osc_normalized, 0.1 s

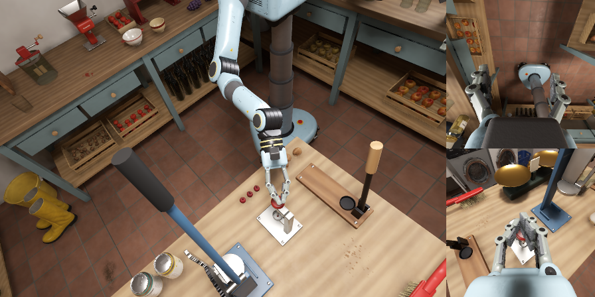R 619 -659 1120, 70 -50 -50, -58 -81 1, 0. L 611 244 1101, 0 0 -100, 0 -100 0, 104. Camera 797 -854 1811, -51 23 -83, 63 76 -18

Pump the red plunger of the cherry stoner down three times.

[0.000, 0.002, 0.034, 0.000, 0.000, 0.000, 1.00, 0.000, 0.000, 0.000, 0.000, 0.000, 0.000, -1.00]
